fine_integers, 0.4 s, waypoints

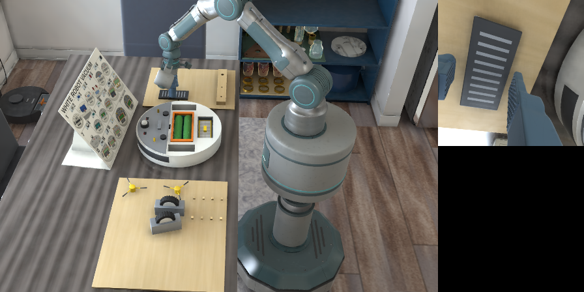R 545 -289 797, 0 14 -99, 1 99 14, 69. Base. Camera 337 1475 2103, 0 -74 -67, -100 -2 2
54532,-28918,79716,-184,-31328,-2173,6947,0,0,0

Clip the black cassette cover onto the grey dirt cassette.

54548,-29099,77835,-321,-31342,-2187,6347,4,5,1
